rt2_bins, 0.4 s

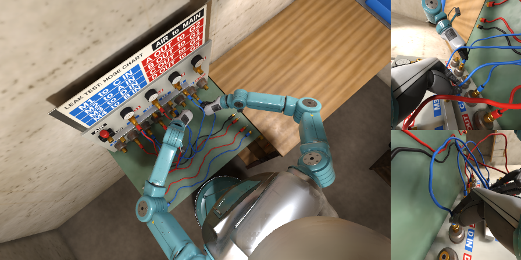R 540 -203 935, 68 -1 -73, 1 100 0, 0, tips 12 38 125, 16 54 126, 6 44 66. L 543 -56 1029, 53 5 -85, -9 100 1, 0, tips 11 -38 124, 16 -54 126, 7 -45 62. Base. Camera 236 106 2104, 19 -16 -97, -64 -77 0

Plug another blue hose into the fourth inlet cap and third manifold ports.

0 130 128 128 128 128 128 255 129 130 127 129 125 127 128 128 129 131 125 133 128 128 128 255 128 128 128 128 128 128 128 128 128 128 128 128
